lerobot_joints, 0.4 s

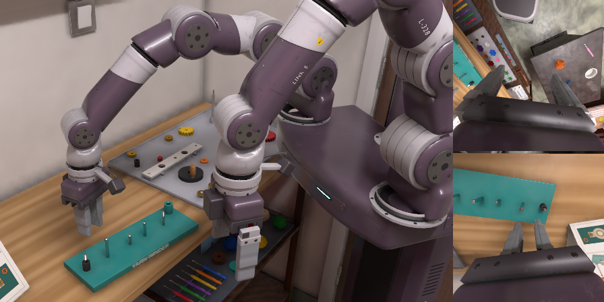R joints -6 56 12 67 0 45 51, 570 -137 101, 1 0 -100, 70 71 0, 27. L joints -4 9 19 116 0 36 4, 378 170 232, 0 0 -100, 0 100 0, 94. Torso joints 734. Base. Camera 622 717 743, -33 -81 -48, -93 36 5
{"right_j1.pos": -5.8, "right_j2.pos": 56.4, "right_j3.pos": 11.9, "right_j4.pos": 66.6, "right_j5.pos": -0.1, "right_j6.pos": 44.6, "right_j7.pos": 50.6, "right_grip.pos": 28, "left_j1.pos": -3.6, "left_j2.pos": 9.1, "left_j3.pos": 19.5, "left_j4.pos": 115.9, "left_j5.pos": 0.0, "left_j6.pos": 35.6, "left_j7.pos": 3.6, "left_grip.pos": 100, "t1.pos": 734.1, "forward.pos": 0.0, "left.pos": 0.0, "turn_left.pos": 0.0}

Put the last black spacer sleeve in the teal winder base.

{"right_j1.pos": 6.4, "right_j2.pos": 46.8, "right_j3.pos": 18.4, "right_j4.pos": 79.1, "right_j5.pos": -0.1, "right_j6.pos": 35.4, "right_j7.pos": 38.5, "right_grip.pos": 33, "left_j1.pos": -3.6, "left_j2.pos": 9.1, "left_j3.pos": 19.5, "left_j4.pos": 115.9, "left_j5.pos": -0.1, "left_j6.pos": 35.6, "left_j7.pos": 3.7, "left_grip.pos": 100, "t1.pos": 734.0, "forward.pos": 0.0, "left.pos": 0.0, "turn_left.pos": 0.0}
